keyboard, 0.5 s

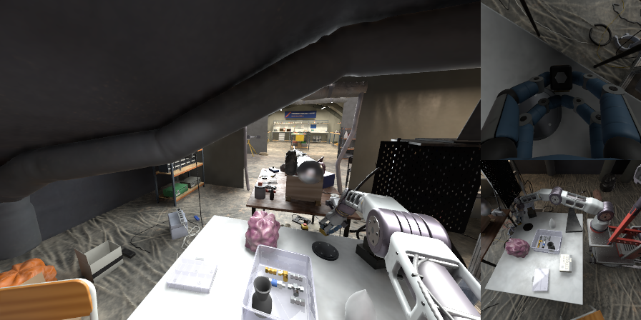R 464 541 760, -12 90 42, 96 -1 29, 21, tips 19 -18 145, 18 20 146, -18 5 141, -18 -5 141. Base. Camera 1336, 0 21 98, 100 0 0

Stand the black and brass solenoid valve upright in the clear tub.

> a65 r60 s67 k2 q12 l1 x15 thumb 0 -8 5 index 0 10 8 middle 0 10 6 ring 0 -10 6
